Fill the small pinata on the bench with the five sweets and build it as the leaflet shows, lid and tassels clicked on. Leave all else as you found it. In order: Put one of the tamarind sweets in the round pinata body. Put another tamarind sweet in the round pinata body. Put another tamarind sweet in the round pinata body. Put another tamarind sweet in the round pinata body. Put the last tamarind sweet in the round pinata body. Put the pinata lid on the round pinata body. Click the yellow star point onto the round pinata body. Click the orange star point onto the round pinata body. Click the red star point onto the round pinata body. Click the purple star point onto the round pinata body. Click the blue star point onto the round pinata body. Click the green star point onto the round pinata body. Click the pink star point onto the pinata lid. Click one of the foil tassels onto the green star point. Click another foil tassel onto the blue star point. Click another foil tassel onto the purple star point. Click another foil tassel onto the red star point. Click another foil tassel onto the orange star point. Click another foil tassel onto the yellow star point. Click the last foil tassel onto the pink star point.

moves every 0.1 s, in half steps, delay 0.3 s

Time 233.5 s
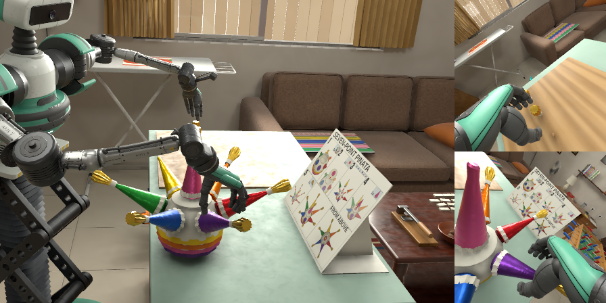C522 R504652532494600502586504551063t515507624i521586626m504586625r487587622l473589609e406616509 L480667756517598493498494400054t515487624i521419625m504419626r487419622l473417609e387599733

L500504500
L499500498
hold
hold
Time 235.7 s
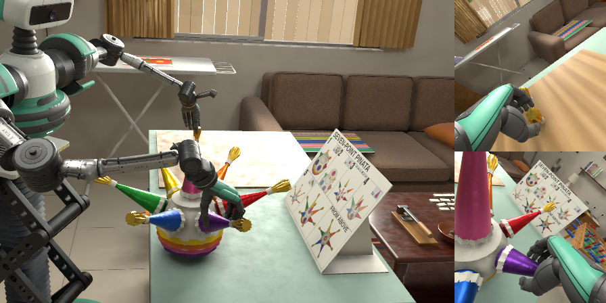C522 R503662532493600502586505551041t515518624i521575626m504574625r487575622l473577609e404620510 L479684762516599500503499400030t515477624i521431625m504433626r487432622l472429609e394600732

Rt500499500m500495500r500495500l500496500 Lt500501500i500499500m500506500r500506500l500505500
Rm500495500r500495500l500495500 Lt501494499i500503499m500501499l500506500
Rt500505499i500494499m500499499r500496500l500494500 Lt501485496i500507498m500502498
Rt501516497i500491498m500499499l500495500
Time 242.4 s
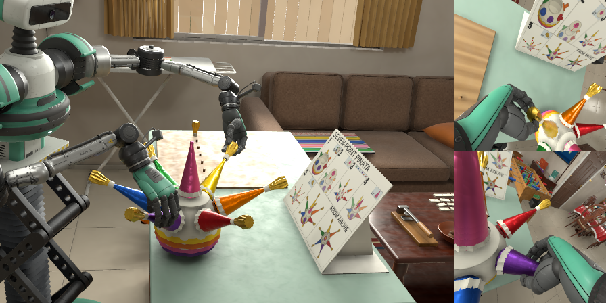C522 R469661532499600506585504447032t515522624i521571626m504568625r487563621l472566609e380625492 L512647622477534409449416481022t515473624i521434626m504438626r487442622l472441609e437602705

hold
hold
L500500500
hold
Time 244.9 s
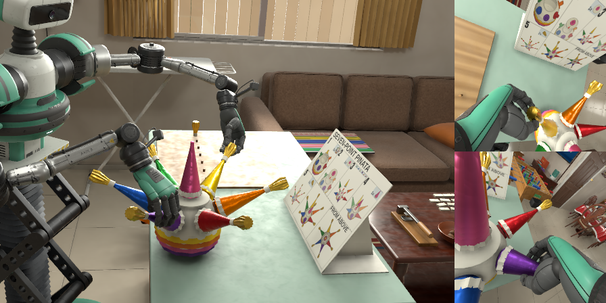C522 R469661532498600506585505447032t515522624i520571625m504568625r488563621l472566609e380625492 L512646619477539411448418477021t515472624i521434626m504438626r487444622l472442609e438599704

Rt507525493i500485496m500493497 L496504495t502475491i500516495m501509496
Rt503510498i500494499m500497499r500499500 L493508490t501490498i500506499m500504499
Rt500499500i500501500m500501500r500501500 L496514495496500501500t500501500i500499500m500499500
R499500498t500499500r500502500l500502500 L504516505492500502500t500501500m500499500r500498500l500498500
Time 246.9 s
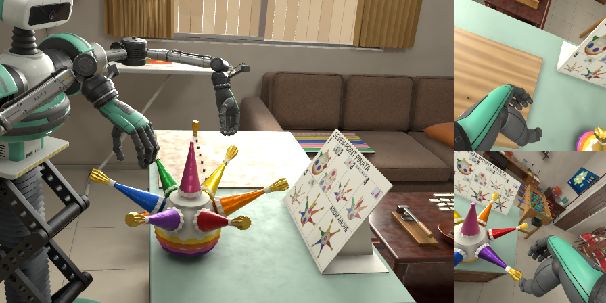C522 R454615516500600500597501476050t515515624i520579626m504579625r488579621l472582610e366606482 L507648676487561422447429454053t515487624i521419625m504418625r487419622l473417609e417598723

L462516617529494494500
L462518617531494493500
L462518617531492493500
L464518616531492491500
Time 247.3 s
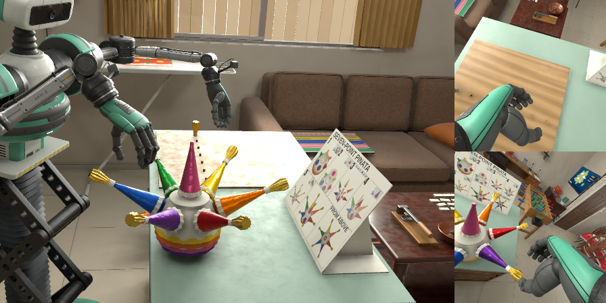C522 R454615516499600500597501476050t515515624i520579626m504579625r488579621l472582610e367606482 L500651701493577436446443438053t515487624i521419625m504418625r487419622l473417609e404598729

L464520616529494492500e447504513
L462520617529494494500e449504510
L462522617529492494500e452504507
L461522615529492492500
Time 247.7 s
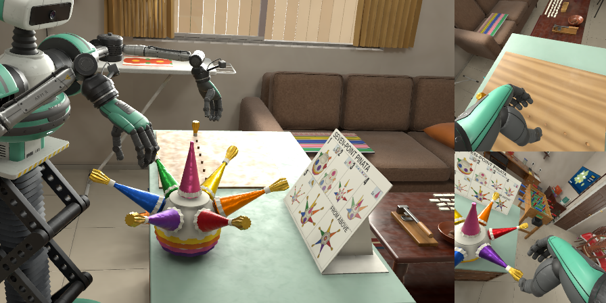C522 R454615516499600500597501476050t515515624i520579626m504579625r488579621l472582610e367606482 L493656726501589454447461425053t515487624i521419625m504418625r487419622l473417609e393598732

L461526615527494492500
L462524617526494495500
L464526616524494495500
L465530614521494494500
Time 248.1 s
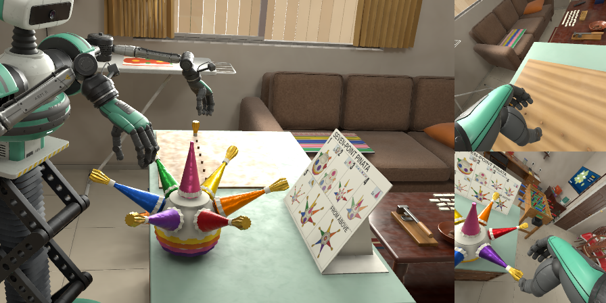C522 R454615516499600500597501476050t515515624i520579626m504579625r488579621l472582610e367606482 L485661751507596473449480416053t515487624i521419625m504418625r487419622l473417609e384598733

L466536603519494495500e492504500
L472538585515496496500e500506500
L485534550510498497500e506508500
L495526520506498498500
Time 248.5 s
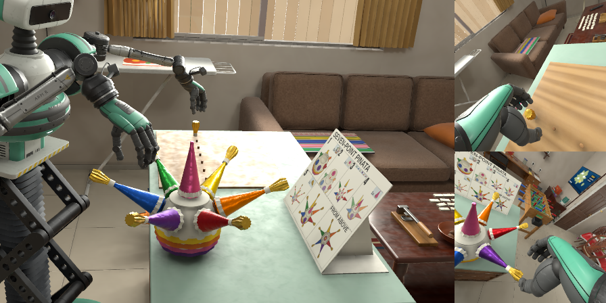C522 R454615516499600500597501476050t515515624i520579626m504579625r488579621l472582610e367606482 L478667775511599488452495413053t515487624i521419625m504418625r487419622l473417609e381598733

R500500500
L500504500
hold
hold
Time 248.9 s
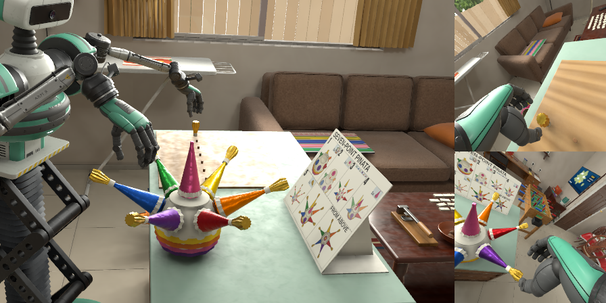C522 R454615516499600500597501476050t515515624i520579626m504579625r488579621l472582610e367606482 L476672782512599493453499412053t515487624i521419625m504418625r487419622l473417609e382599733

L503516495t500495500i500505500m500505500r500505500l500504500
L504532491
L504540493t500495500i500505500m500505500r500505500l500504500
L503540497t500496500i500505500m500505500r500506500l500504500
L502536499502500499500t500496500i500505500m500505500r500506500l500504500
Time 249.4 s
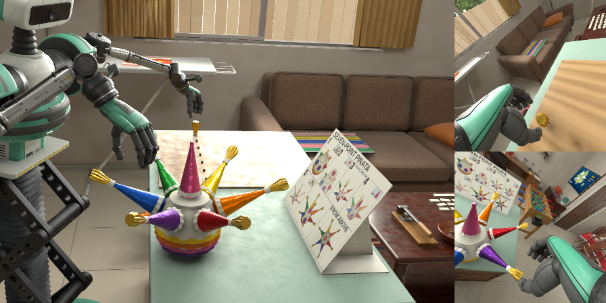C522 R454615516499600500597501476050t515515624i520579626m504579625r488579621l472582610e367606482 L476675781512599493453499412049t515485624i521422626m504421625r487421622l473419609e383599733

L502528499i500505500m500505500r500506500l500504500
L500516500t500497500i500506500m500505500r500506500l500504500
Lt500497500i500506500m500505500r500506500l500504500
Lt500496500i500506500m500505500r500506500l500504500
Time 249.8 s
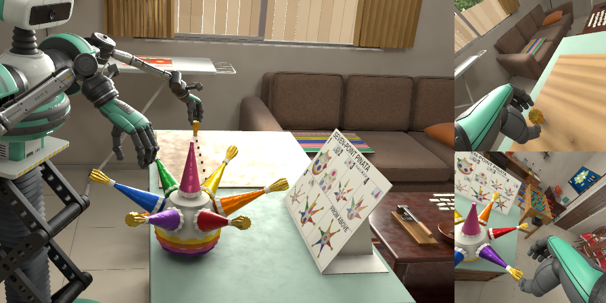C522 R454615516499600500597501476050t515515624i520579626m504579625r488579621l472582610e367606482 L477683781512599493453500412038t515480624i521428626m504427625r487428622l473424609e387600733

Lt500496500i500506500m500505500r500506500l500504500
Lt500496500i500503500m500505500r500506500l500505500
Lt500501500i500501499m500505500r500506500l500505500
Li500500499m500505500r500506500l500505500
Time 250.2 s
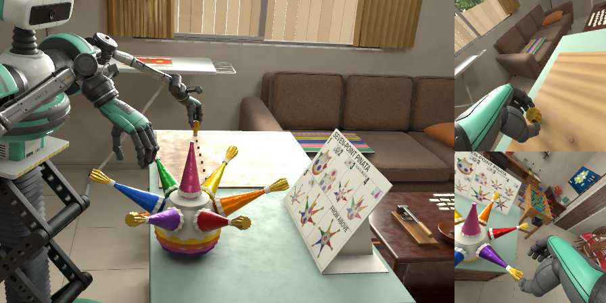C522 R454615516499600500597501476050t515515624i520579626m504579625r488579621l472582610e367606482 L477684781513599494453500412029t515477624i521434626m504433625r487435622l472429609e387600733

Lm500505500r500506500l500505500
Lm500505500r500506499l500506500
L500498500t500498500m500501500l500505500
Lt501491499i500503500m500501499r500497500
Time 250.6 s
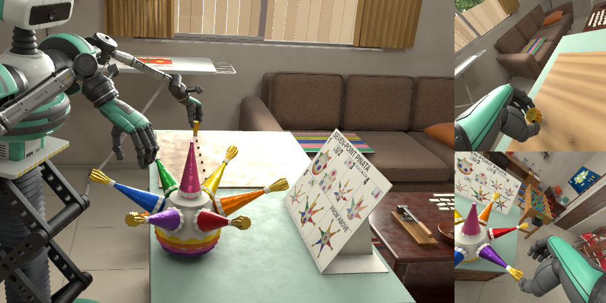C522 R454615516499600500597501476050t515515624i520579626m504579625r488579621l472582610e367606482 L477684781513599494453500412027t515478624i521435625m504439625r487442622l472435609e387600733

Lt501487498i500504499m501501499
Li500504499m501503498
Lt500489497i500506498m501505498
Lt500487497i499508498
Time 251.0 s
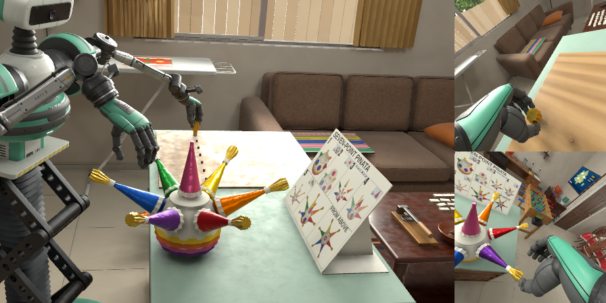C522 R454615516499600500597501476050t515515624i520579626m504579625r488579621l472582610e367606482 L477684781513599494453500412024t515477624i521435625m504440626r487445622l472440609e387600733

Lt500486497
Lt501484496i499510497m500507497r500502500l500502500
L499496498m500508497
L499486498t501484496
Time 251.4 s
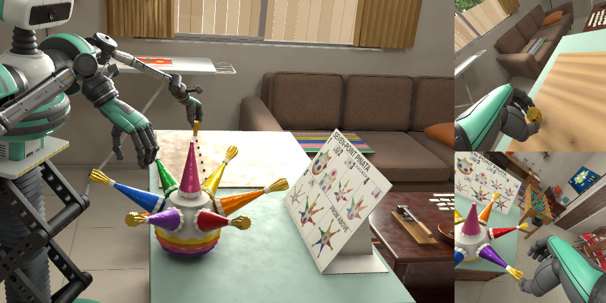C522 R454615516499600500597501476050t515515624i520579626m504579625r488579621l472582610e367606482 L477684781513599494453500412023t515475624i521435625m504439626r487442622l472440609e387600733

L500472494500502500500t501483496
L502452468500508500500i500510497
L501436437500516500500t501482495
L501434408500524500500t501481495i500511497e444496501
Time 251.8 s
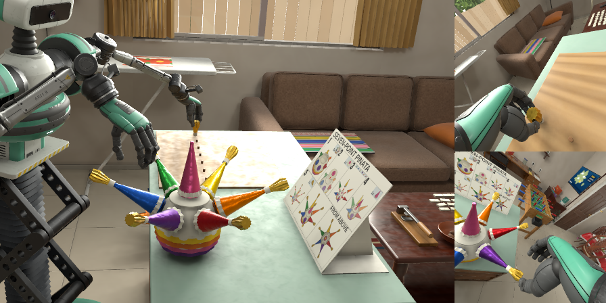C522 R454615516499600500597501476050t515515624i520579626m504579625r488579621l472582610e367606482 L477682781512599494453500412022t515475624i521436625m504440626r487444622l472442609e386599733

L503440391498530501500t501479494i499512497m500508497
L505448382498534501500
L506450380498536501500t502479494
L506452380500538500500i500512496m501509496e472496497
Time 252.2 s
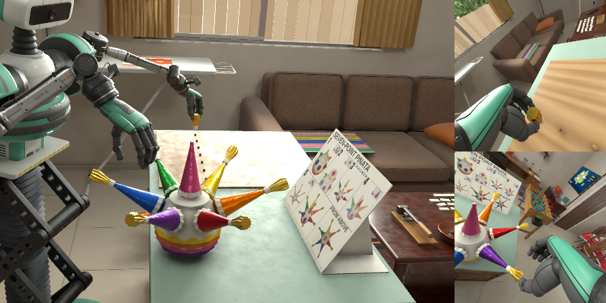C522 R454615516499600500597501476050t515515624i520579626m504579625r488579621l472582610e367606482 L477670766512599492442501419022t515475624i521436625m504440626r487444622l472442609e375598733

L504454379500542500500e479500498
L504454379498544501500e491500498
L505454378498544501500e502498499
L505454378498544501500e504500501
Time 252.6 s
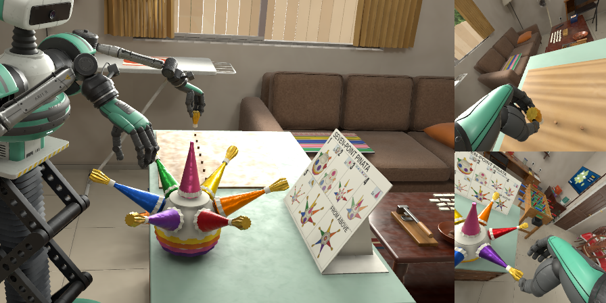C522 R454615516499600500597501476050t515515624i520579626m504579625r488579621l472582610e367606482 L478659742510599490423501436021t515474624i521436625m504440626r487444622l472442609e369597733

L505454378498546501500e517502501
L505454376499548502500e526502503
L505454376498548501500e534502503
L504458379498548501500e540506503
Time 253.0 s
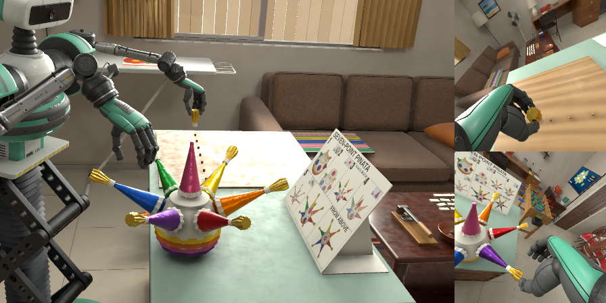C522 R454615516499600500597501476050t515515624i520579626m504579625r488579621l472582610e367606482 L479650717506599488407501463021t515475624i521436625m504440626r487444622l472442609e370597733

L506456380498550501500
L505454378500550500500
L505456378500550500500
L505456378498550501500
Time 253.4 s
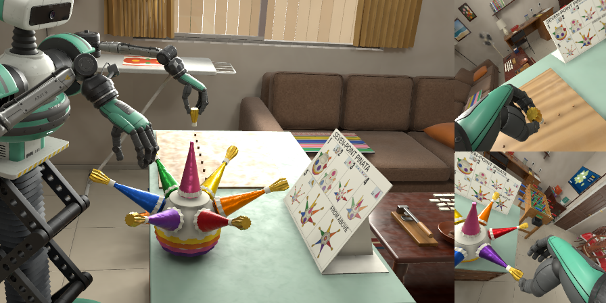C522 R454615516499600500597501476050t515515624i520579626m504579625r488579621l472582610e367606482 L480641692501599486400500496021t515475624i521436625m504440626r487444622l472442609e379597733

L505456378498550501500
L506456380498548501500
L504456379500548500500
L504456379500548500500
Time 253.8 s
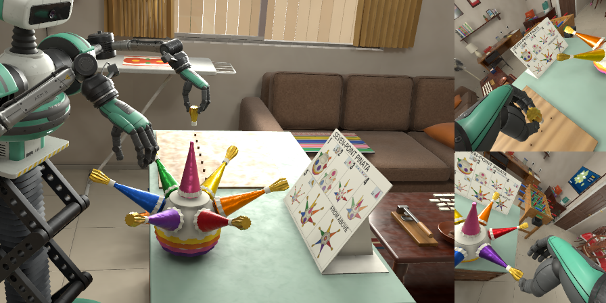C522 R454615516499600500597501476050t515515624i520579626m504579625r488579621l472582610e367606482 L481632666495599487405500532021t515475624i521436625m504440626r487444622l472442609e395596731

L504456379500548500500
L505456378498546501500
L505458378498544501500e596482428
L504458379498544499500e588476420
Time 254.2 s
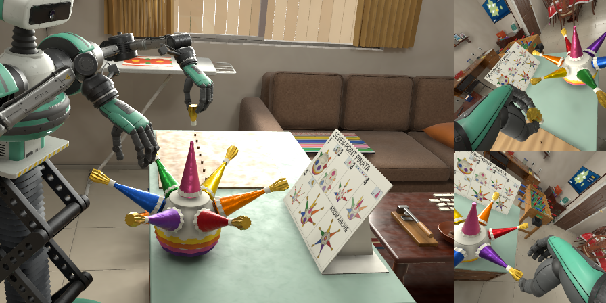C522 R454615516499600500597501476050t515515624i520579626m504579625r488579621l472582610e367606482 L481623641491599490422499563021t515475624i521436625m504440626r487444622l472442609e417595723

L504458379499542498500e581478411
L504458379499540498500e576480400
L504458379498540499500e567476390
L504460379498538501500
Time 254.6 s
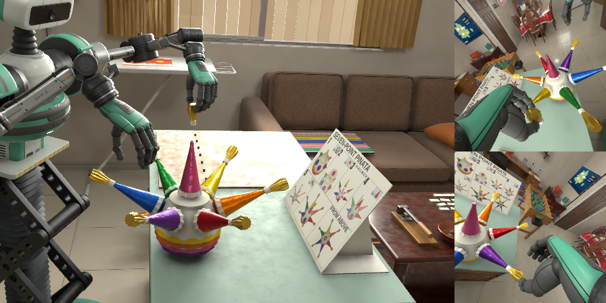C522 R455615516499600500597501476050t515515624i520579626m504579625r488579621l472582610e367606482 L482614616488599493446499584021t515475624i521436625m504440626r487444622l472442609e436591706

L503460377498536501500
L503468377499534498500
L503466377499530498500
L502478389499526498500e507474376
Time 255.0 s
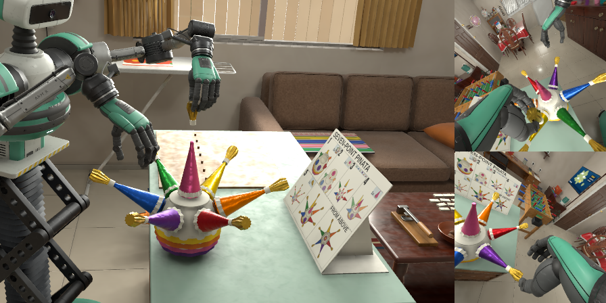C522 R454615516499600500597501476050t515515624i520579626m504579625r488579621l472582610e366605482 L483605590485599497472499596021t515475624i521436625m504440626r487444622l472442609e449586681

L501490408499520498500
L503504445499510498500
L502510479498504499500
L502512499
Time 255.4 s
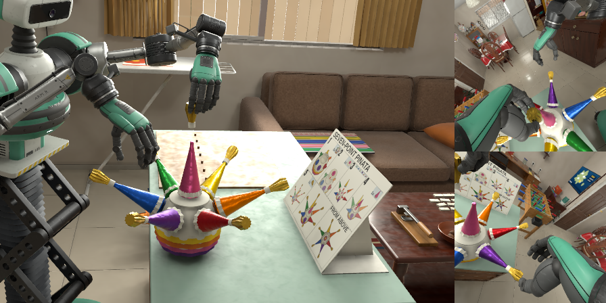C522 R455615516499600500597501476050t515515624i520579626m504579625r488579621l472582610e367606482 L484600569485599500492499600021t515475624i521436625m504440626r487444622l472442609e451582660

Lt503479494
hold
hold
hold
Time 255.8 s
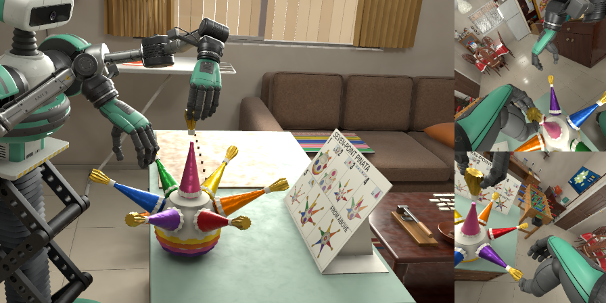C522 R454615516499600500597501476050t515515624i520579626m504579625r488579621l472582610e367607482 L484602561486599500497500600022t515475624i521436625m504440626r487444622l472442609e451582652

hold
L506508500502500506500
L512518497501500512500
L509518495
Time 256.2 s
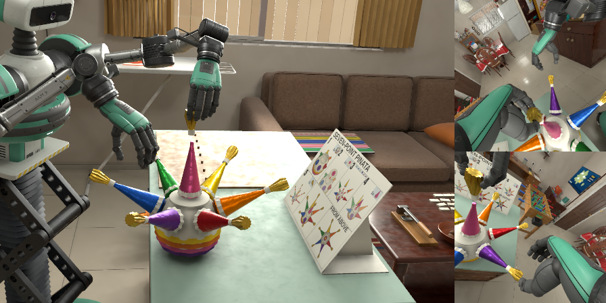C522 R454615516499600500597501476050t515515624i520579626m504579625r488579621l472582610e367607482 L484602561486599500497500600022t515475624i521436625m504440626r487444622l472442609e451582652

L503512497
L500510500
L499510502
L499510502
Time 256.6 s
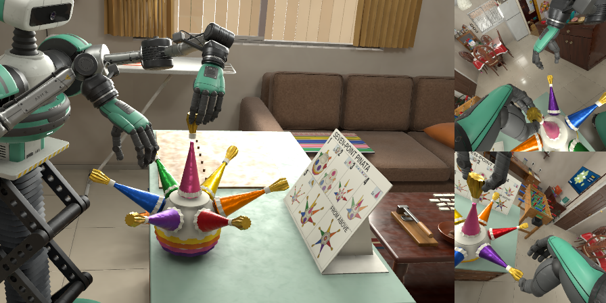C522 R455615516499600500597501476050t515515624i520579626m504579625r488579621l472582610e367607482 L486605561480598500497499600022t515475624i521436625m504440626r487444622l472442609e451584649

L498510501
L500510500
L500510500
hold
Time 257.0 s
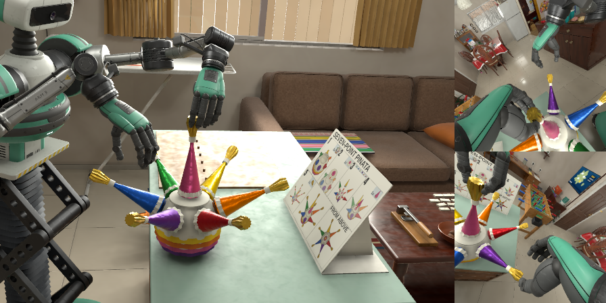C522 R454615516499600500597501476050t515515624i520579626m504579625r488579621l472582610e367607482 L486607561481598500497499600022t515475624i521436625m504440626r487444622l472442609e451585650

hold
hold
L501508502502500501500t503472490i499516494m501511495
L501516502t504470489i499517494
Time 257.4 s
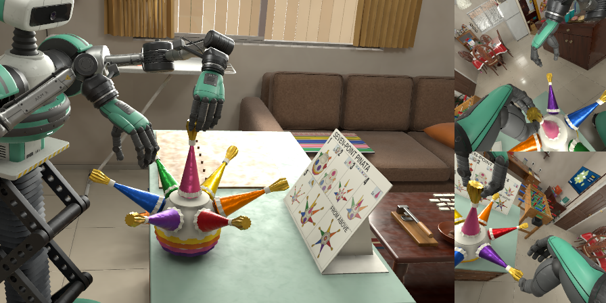C522 R454615516499600500597501476050t515515624i520579626m504579625r488579621l472582610e367607482 L486609561481598500497499600022t515475624i521436625m504440626r487444622l472442609e451586650

L501518502501500502500t504468489i499519494m501513495r500502500l500501500
L501516502l500502500
L502520499
L502524499
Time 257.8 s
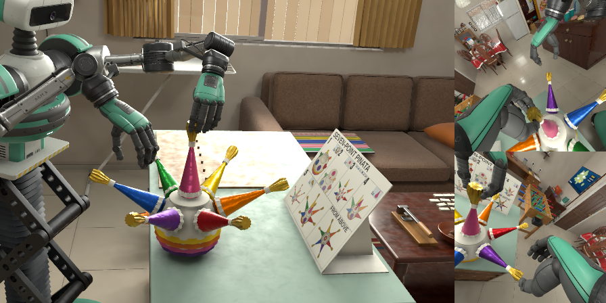C522 R454615516499600500597501476050t515515624i520579626m504579625r488579621l472582610e367607482 L486610561480598501497498600021t516474624i522436625m504440626r487444622l472442609e451587650

hold
L502520501t502467488i498518494m500511496
L502512501
L502504499
L502496499
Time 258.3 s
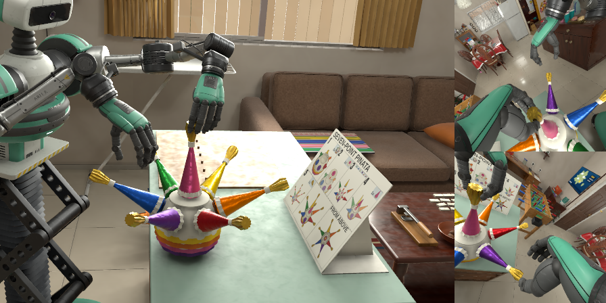C522 R454615516499600500597501476050t515515624i520579626m504579625r488579621l472582610e367607482 L485610561480598500497499600021t516474624i522436626m505441626r487446622l472444609e452587650

L502490499
L500488500i498519493m500513494
L498488501
hold
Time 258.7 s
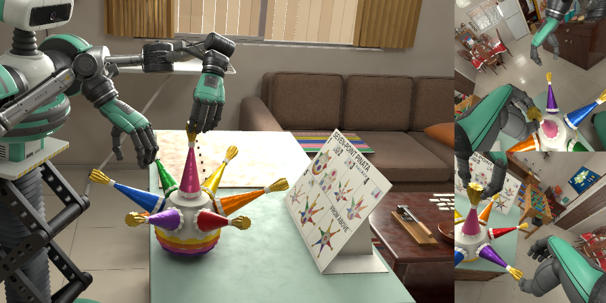C522 R454615516499600500597501476050t515515624i520579626m504579625r488579621l472582610e367607482 L486610561479598501497498600021t516473624i522435626m504440627r487446622l472444609e451587650

hold
hold
L500508500t502476492i500515495m502509495e501496502
L500516500t501492498i500505499m501503499
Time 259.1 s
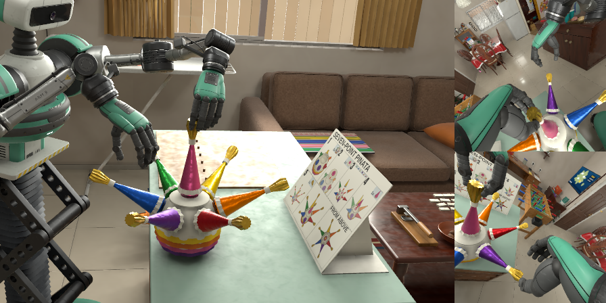C522 R454615516499600500597501476050t515515624i520579626m504579625r488579621l472582610e367607482 L486608561479598501497499600021t515473624i521435626m503440627r487446622l472444609e451586649

Lt500501500i500499500m500499500r500499500l500499500
L499502502t500501500i499499500m499499500r500498500l500498500
L500488500t500501500i499498500m499498500r500497500l500497500
L504472499t500501500i500498500m500498500r500497500l500497500
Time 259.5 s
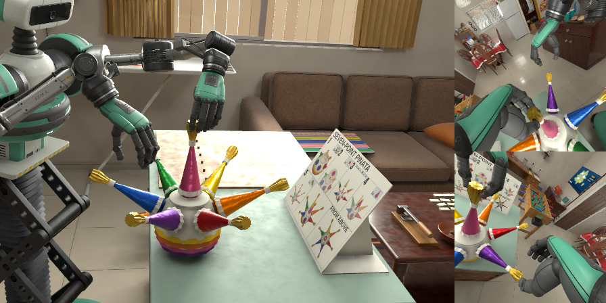C522 R454615516499600500597501476050t515515624i520579626m504579625r488579621l472582610e367606482 L486610561479598501497498600022t515474624i522435626m503440627r487446622l472444609e451586650

L504436499t500504499i500495499m500493499r500493500l500493500
L499408498t500508500i500491500m501487499r500485500l500487500
L470406490t500512500i500487500m501485499r500480500l500480500
L441428481t500514500i500484500m501483499r500478500l499479500
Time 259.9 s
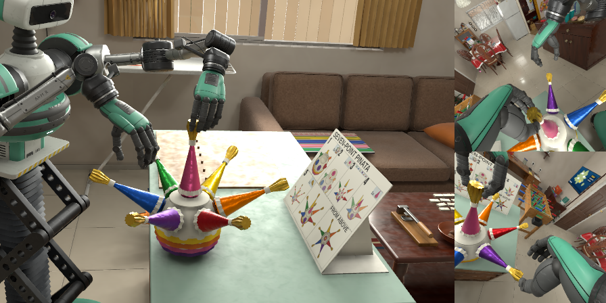C522 R455615516499600500597501476050t515515624i520579626m504579625r488579621l472582610e367606482 L486607561479598501497498600026t515476624i521432626m502438627r487443622l472442609e451585649

L441460483t500516500i500483499m501482499r501484500l499479499e497478511
L462484490t500517500i500483499m500482499r500480499l501482497
L482498497t500516500i500484500m500483500r500481499l501485495
Lt500510500i500491500l501490496
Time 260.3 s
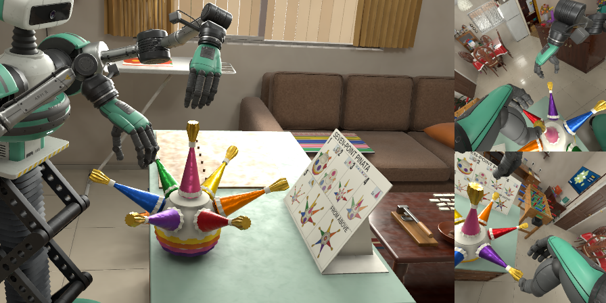C522 R454615516499600500597501476050t515515624i520579626m504579625r488579621l472582610e367606482 L479589558480598501497498600057t515490624i521416626m503419626r487420622l471419610e448576645

hold
Lr500498500
hold
hold
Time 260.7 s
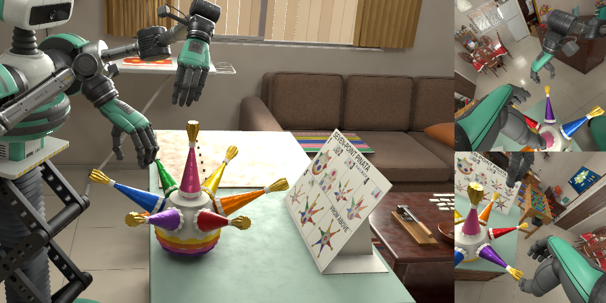C522 R455615516499600500597501476050t515515624i520579626m504579625r488579621l472582610e367606482 L476588558480598501497498600093t515508624i521400626m504400625r487400621l472401605e448575647

hold
hold
hold
hold
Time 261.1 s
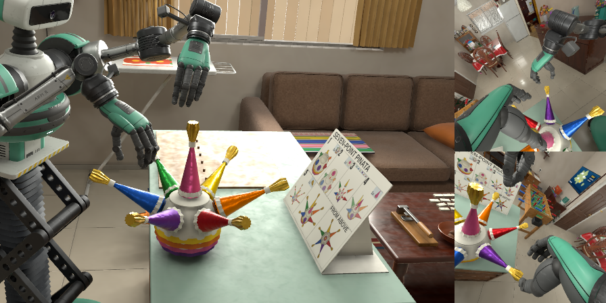C522 R454615516499600500597501476050t515515624i520579626m504579625r488579621l472582610e367606482 L475588558479598501497498600091t515507624i521403627m504399625r487399621l472399604e448575646

hold
hold
hold
hold
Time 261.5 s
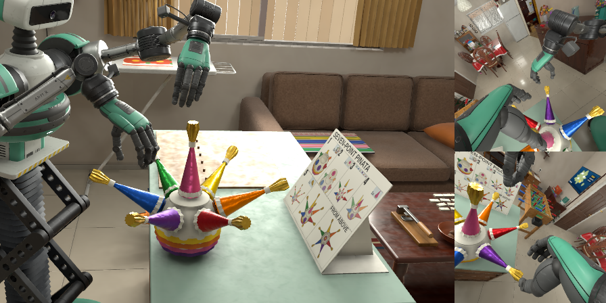C522 R454615516499600500597501476050t515515624i520579626m504579625r488579621l472582610e367606482 L476588558479598501497498600091t515507624i521403627m504399625r487399621l472399604e448575646

hold
hold
hold
hold
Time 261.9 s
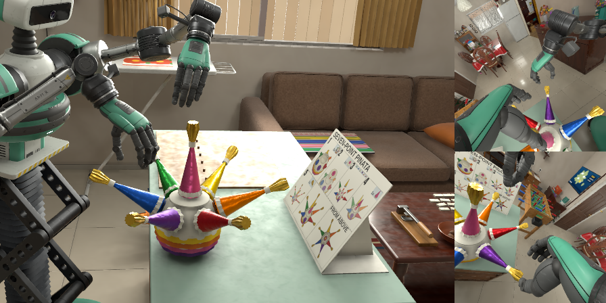C522 R454615516499600500597501476050t515515624i520579626m504579625r488579621l472582610e367606482 L476588558479598501497498600091t515507624i521403627m504399625r487399621l472399604e448575646

done
